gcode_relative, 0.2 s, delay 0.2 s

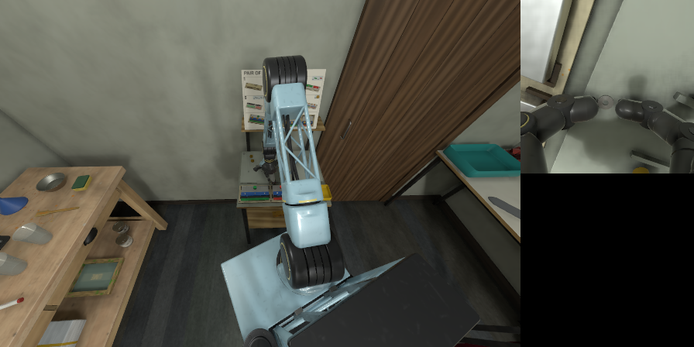R 618 -180 9, -3 0 -100, 100 -5 -3, 17, tips 0 -22 158, 30 124 157, 0 19 160, -30 125 157. Camera 8 171 936, 57 -27 -78, -43 -90 0

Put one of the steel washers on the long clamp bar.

G91 G1 X0.0 Y0.0 Z0.0 A0.0 B0.0 C0.0 S8.6
M100 (thumb) 0.0 3.0 0.0
M100 (middle) 0.0 -2.9 0.0
